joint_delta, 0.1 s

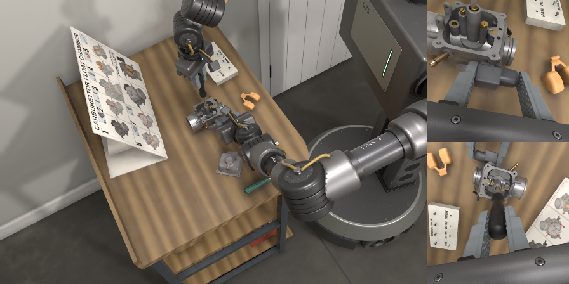R joints 126 7 -131 87 -56 37 -143, 575 -127 1005, 0 0 -100, 76 65 0, 19. L joints 88 15 -124 98 0 -7 -92, 525 -86 834, 17 -80 -57, -98 -22 0, 50. Torso joints 672. Base. Camera 623 654 1989, -3 -50 -86, -96 26 -12

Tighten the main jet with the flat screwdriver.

R502499499496499505497481 L500499500500499499500490 B500500500
